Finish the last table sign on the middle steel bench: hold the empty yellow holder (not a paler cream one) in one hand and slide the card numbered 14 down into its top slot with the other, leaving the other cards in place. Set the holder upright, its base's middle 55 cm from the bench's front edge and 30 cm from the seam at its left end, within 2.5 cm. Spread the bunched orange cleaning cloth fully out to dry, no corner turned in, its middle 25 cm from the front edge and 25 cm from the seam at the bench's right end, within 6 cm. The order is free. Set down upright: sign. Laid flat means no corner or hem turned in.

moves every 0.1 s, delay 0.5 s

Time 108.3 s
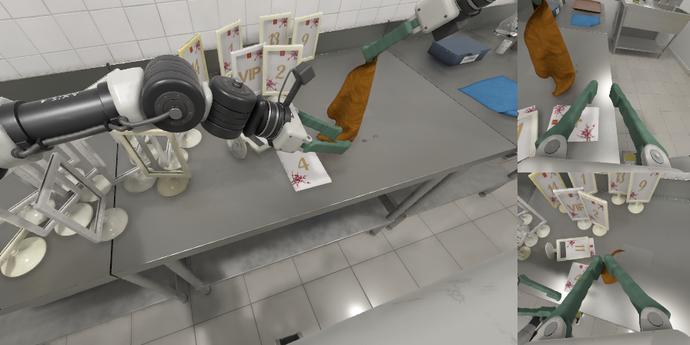C554 R562559378459576550577499564003e653508297 L545585337586547518521500402026e408544293

R504492480
R504496483499500500500
R505497484
R505497485
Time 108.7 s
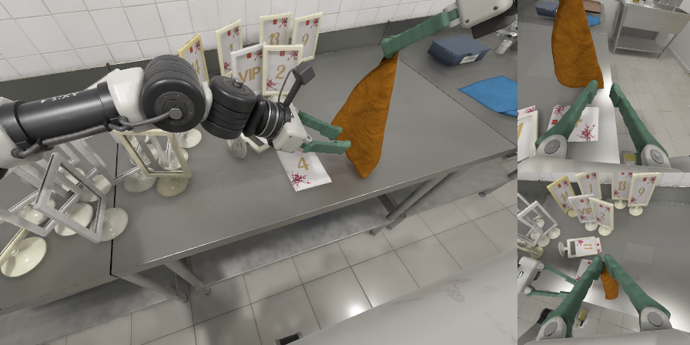C554 R563549364457572555578500562003e658513289 L545585337586547518521500402026e408544293

R503498490
hold
hold
hold
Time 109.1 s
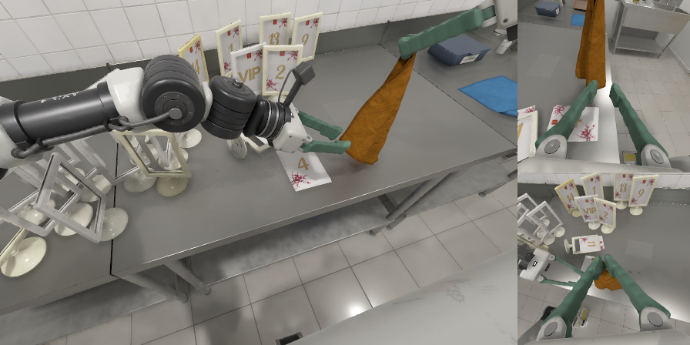C554 R565545354456570556579500562003e661517285 L545585337586547518521500402026e408544293

hold
hold
hold
hold
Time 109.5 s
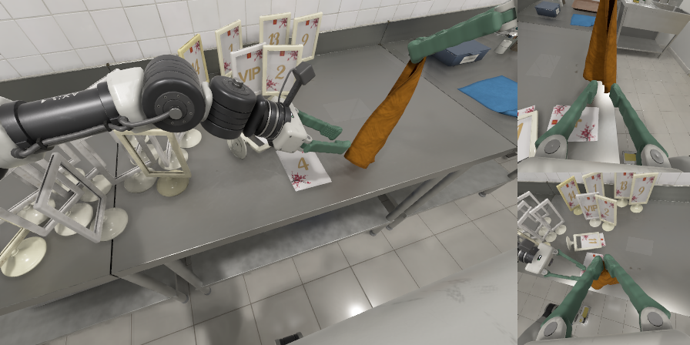C554 R566544350456571556579500562003e662518284 L545584337586547518521500402026e408544293

hold
hold
hold
hold
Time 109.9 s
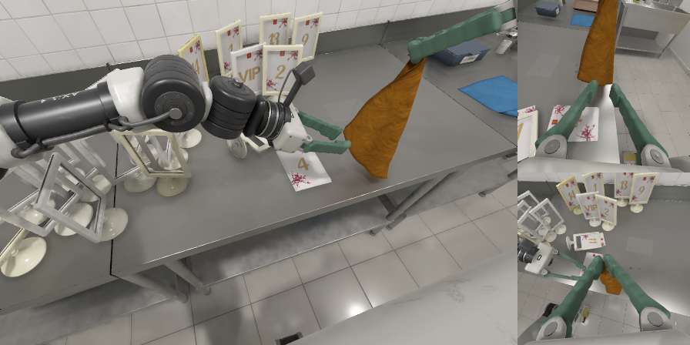C554 R566544350456571556579500562003e662518284 L545584337586547518521500402026e408544293

hold
hold
hold
hold
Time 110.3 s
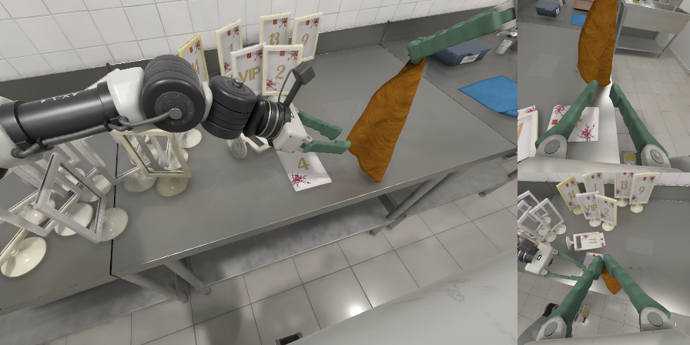C554 R566544350456571556579500562003e662518284 L545585337586547518521500402026e408544293

hold
hold
hold
hold
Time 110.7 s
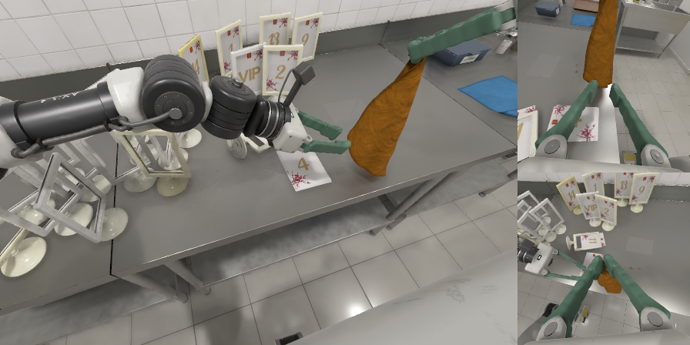C554 R566544350456571556579500562003e662518284 L545585337586547518521500402026e408544293

hold
hold
hold
hold
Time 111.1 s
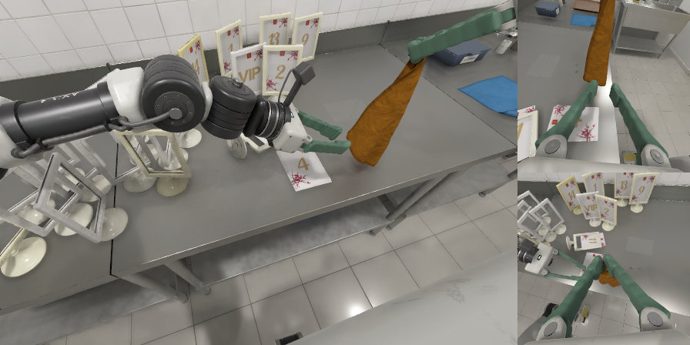C554 R566544350456571556579500562003e662518284 L545585337586547518521500402026e408544293

hold
hold
hold
hold
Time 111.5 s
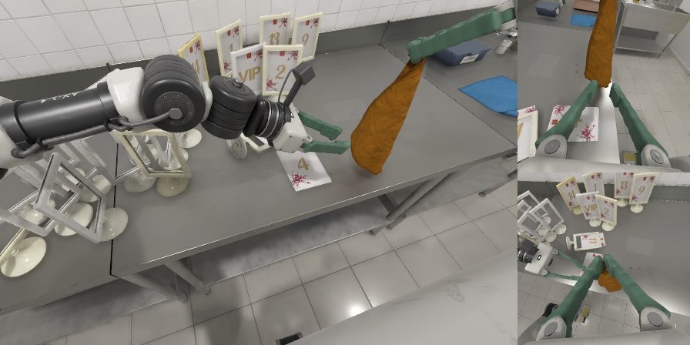C554 R566544350456571556579500562003e662518284 L545585337586547518521500402026e408544293

hold
hold
hold
hold
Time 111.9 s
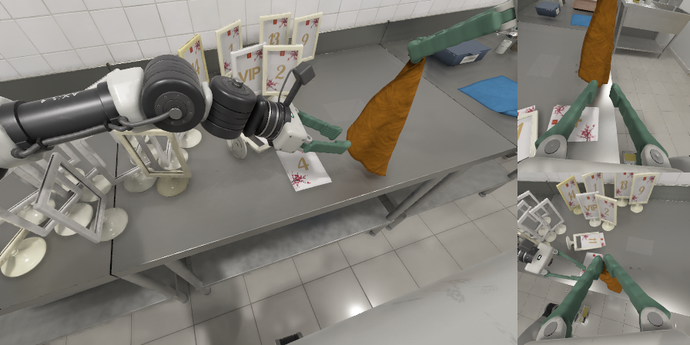C554 R566544350456571556579500562003e662518284 L545585337586547518521500402026e408544293

hold
hold
hold
hold
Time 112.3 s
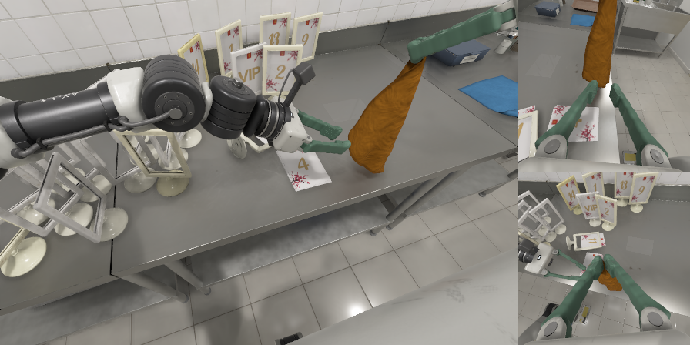C554 R566544350456571556579500562003e662518284 L545585337586547518521500402026e408544293

hold
hold
hold
hold
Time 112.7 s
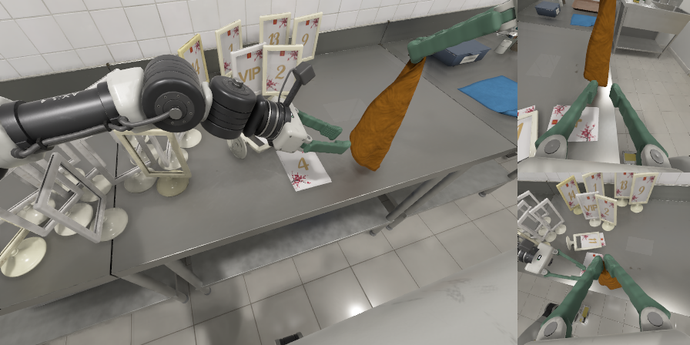C554 R566544350456571556579500562003e662518284 L545585337586547518521500402026e408544293

hold
hold
hold
hold
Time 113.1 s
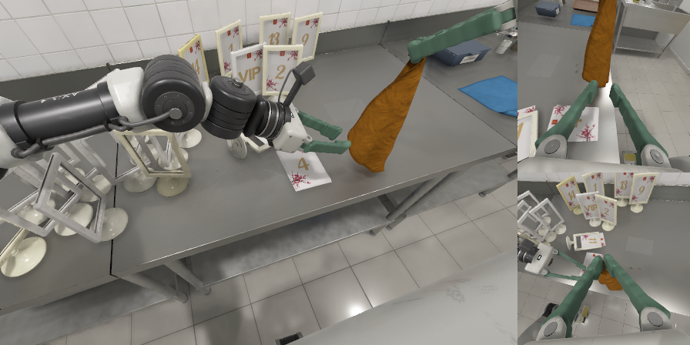C554 R566544350456571556579500562003e662518284 L545585337586547518521500402026e408544293

hold
hold
hold
hold
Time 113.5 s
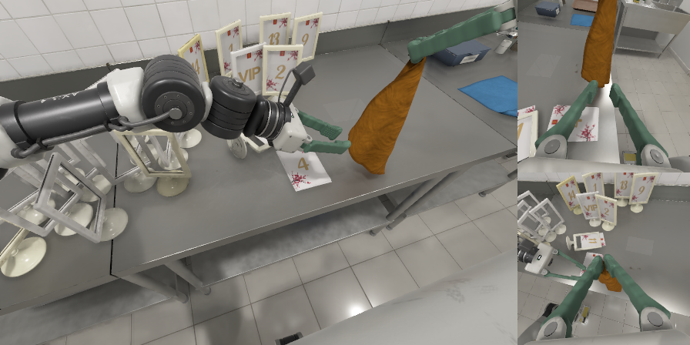C554 R566544350456571556579500562003e662518284 L545585337586547518521500402026e408544293

hold
hold
hold
hold
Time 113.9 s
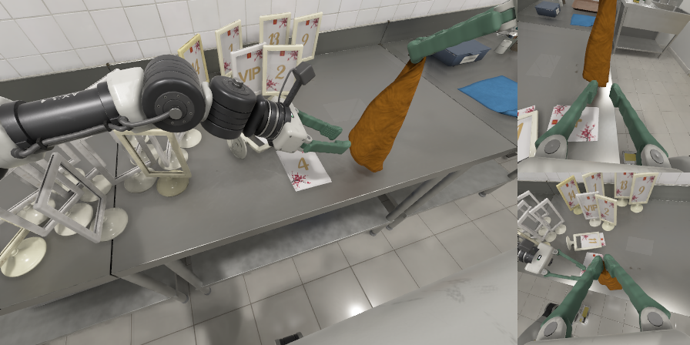C554 R566544350456571556579500562003e662518284 L545585337586547518521500402026e408544293

hold
hold
hold
hold
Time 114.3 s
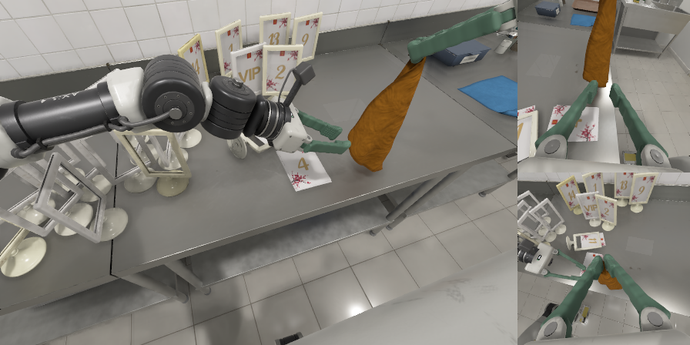C554 R566544350456571556579500562003e662518284 L545585337586547518521500402026e408544293

hold
hold
hold
hold
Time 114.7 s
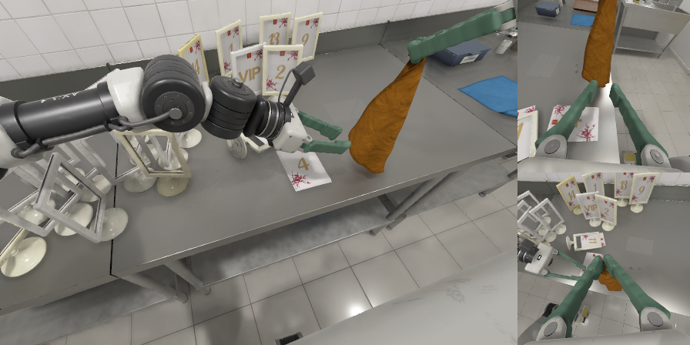C554 R566544350456571556579500562003e662518284 L545585337586547518521500402026e408544293

hold
hold
hold
R499500502506487494500
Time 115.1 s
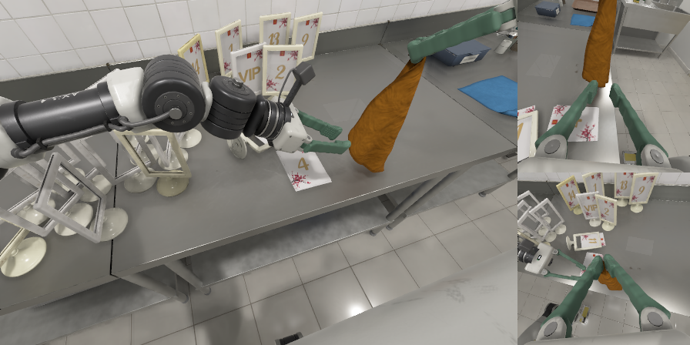C554 R566544350456571556579500562003e662518284 L545585337586547518521500402026e408544293

R498500504512474489500
R498500504514469487500
R498500504515469486500
R497500504516469486500
R497500503515469486500
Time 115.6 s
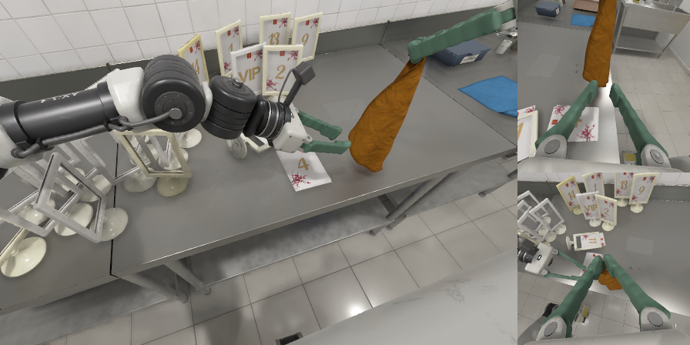C554 R566544350456571556579500562003e662518284 L545585337586547518521500402026e408544293

R498500503516469487500
R498499504517469489500
R498500504518469490500
R498500504518469490500
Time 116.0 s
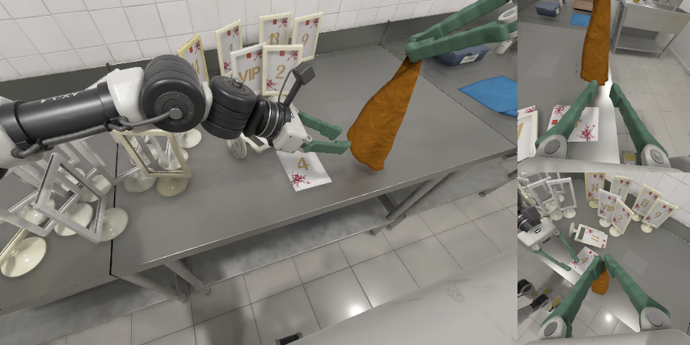C554 R565544352447570549544473586003e663523283 L545585337586547518521500402026e408544293

R498500503518469491500
R498500504519469491500
R498500504519469491500e495491509
R498500503517471492500
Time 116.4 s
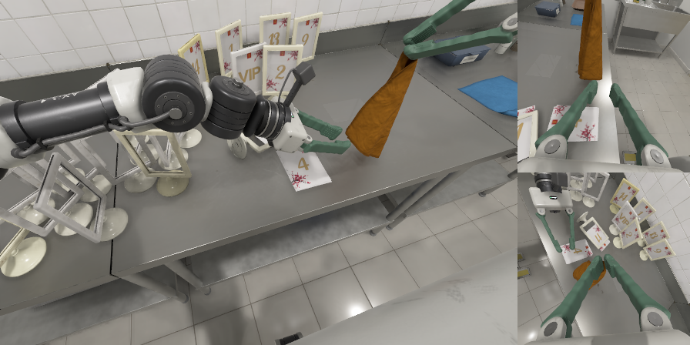C554 R565544353441570540501451587003e663523283 L545584337586547519521500402026e408544293

R499501502512480495500
hold
hold
hold
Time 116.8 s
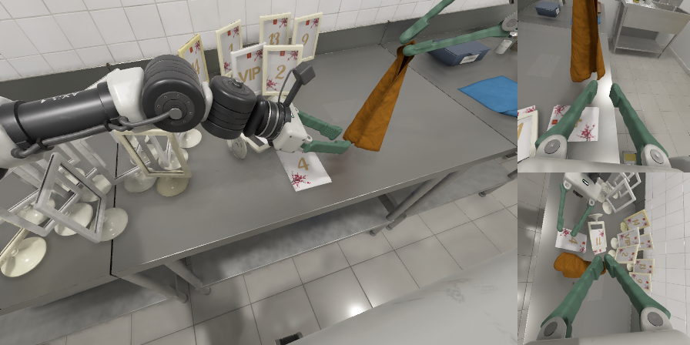C554 R564544355434569529457434561003e662521285 L545585337586547519521500402026e408544293

hold
hold
hold
hold
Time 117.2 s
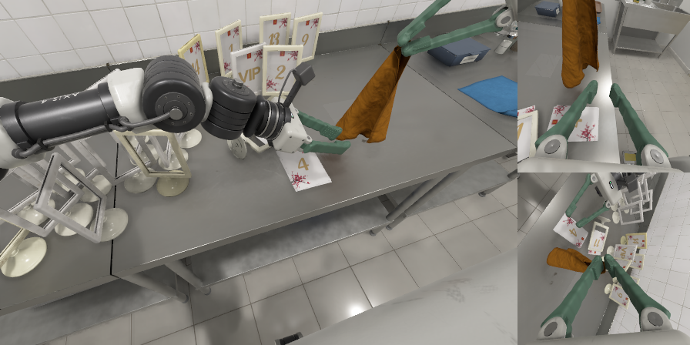C554 R563545356432570521435429529003e660519287 L545585337586547518521500402026e408544293

R500500500500499499500
hold
R499500500500500500500
hold
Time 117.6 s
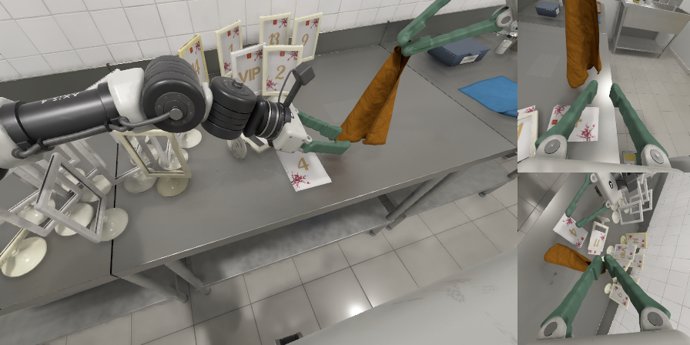C554 R563545356432570521436429529003e660519287 L545585337586547518521500402026e408544293

hold
hold
hold
hold
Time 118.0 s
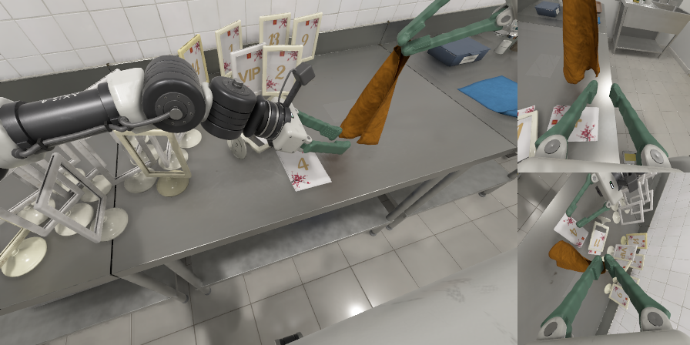C554 R563545356433571520435430528003e660518288 L545585337586547518521500402026e408544293

hold
hold
hold
hold
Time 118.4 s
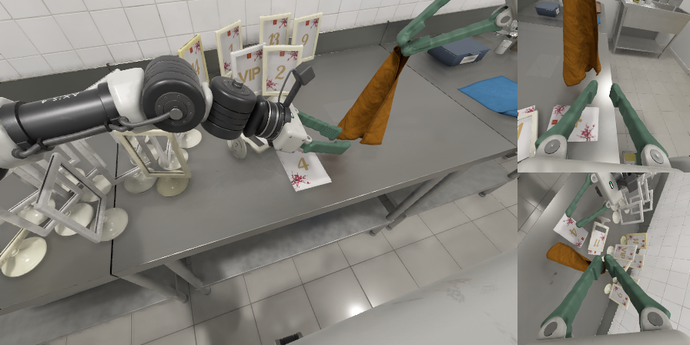C554 R563545356432571521435429529003e660518288 L545585337586547518521500402026e408544293

hold
hold
hold
hold
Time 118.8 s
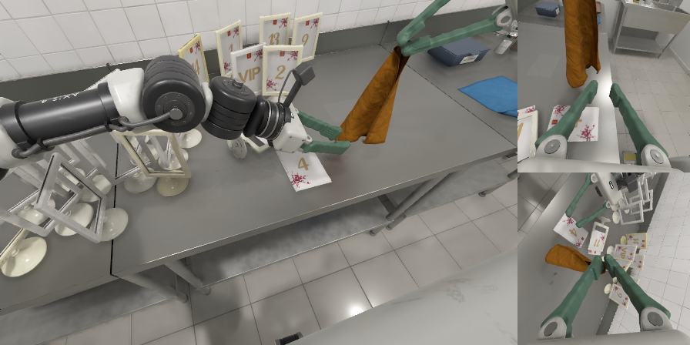C554 R563545356432571521435429529003e660518288 L545585337586547518521500402026e408544293

hold
hold
hold
hold
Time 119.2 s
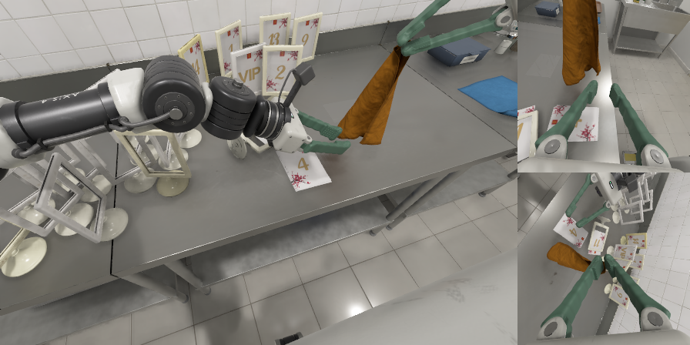C554 R563545356432571521435429529003e660518288 L545585337586547518521500402026e408544293

hold
hold
hold
hold
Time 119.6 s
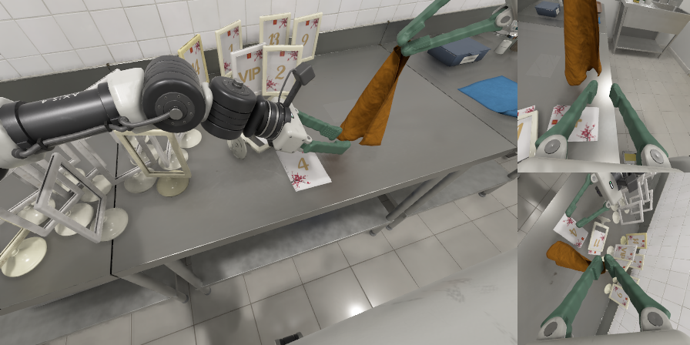C554 R563545356432571521435429529003e660518288 L545585337586547518521500402026e408544293

hold
hold
hold
hold
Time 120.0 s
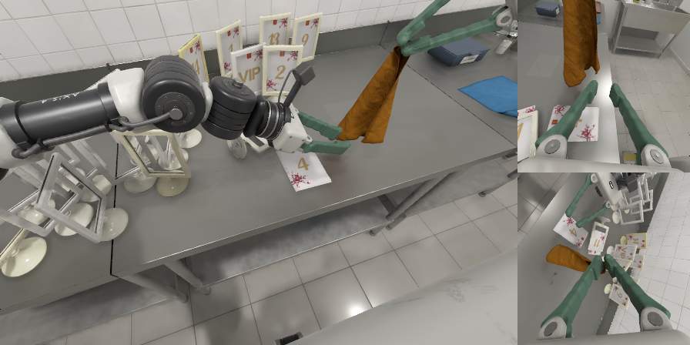C554 R563545356432571521435429529003e660518288 L545585337586547518521500402026e408544293

hold
hold
hold
hold
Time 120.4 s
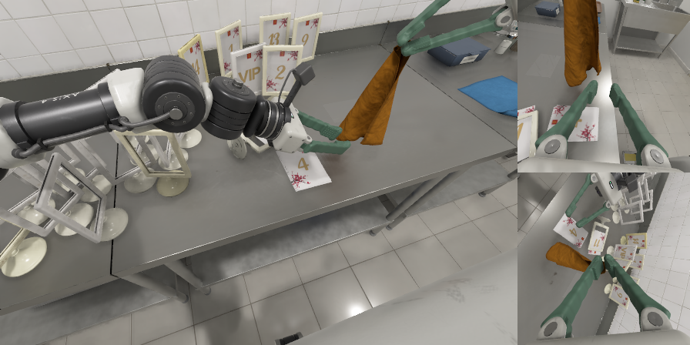C554 R563545356432571521435430529003e660518288 L545585337586547518521500402026e408544293

hold
hold
hold
hold
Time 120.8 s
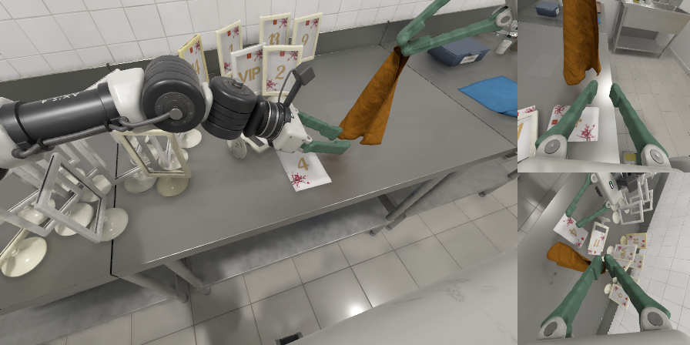C554 R563545356432571521435430529003e660518288 L545585337586547518521500402026e408544293

hold
hold
hold
hold
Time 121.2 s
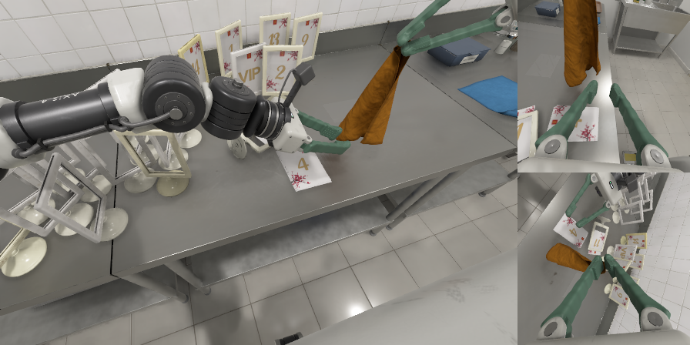C554 R563545356432571521435430529003e660518288 L545585337586547518521500402026e408544293

hold
hold
hold
hold
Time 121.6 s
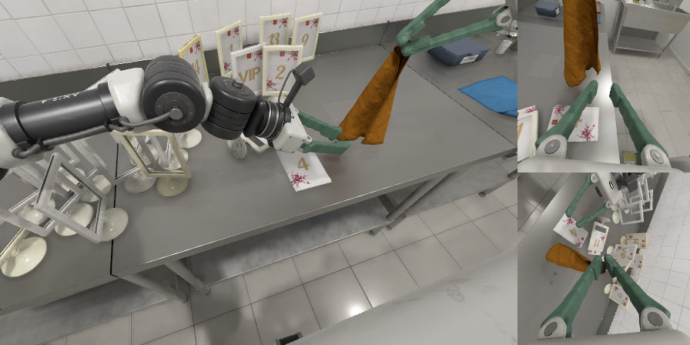C554 R563545356432571521435430529003e660518288 L545585337586547518521500402026e408544293

hold
hold
hold
hold
hold
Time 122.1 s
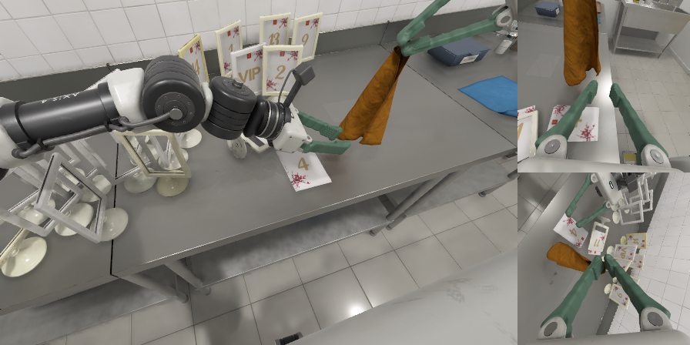C554 R563545356432571521435429529003e660518288 L545585337586547518521500402026e408544293

L509505507500501500500
L519510513500503500500
L524512516500504500500
R501500501 L523512516500504500497
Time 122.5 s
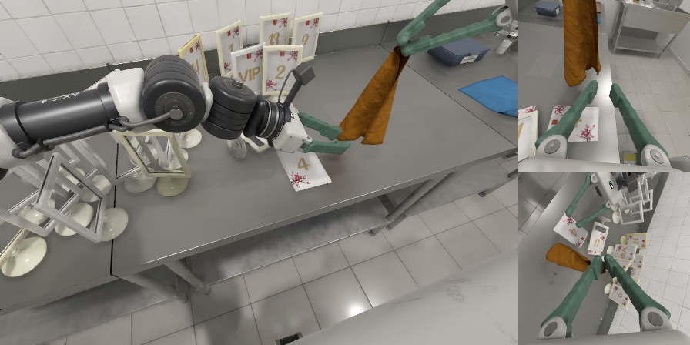C554 R563545356432571521435430529003e660518288 L545585337586547518521500402026e408544293

L520511512
L518510508500501500500
L517509505
L516509504
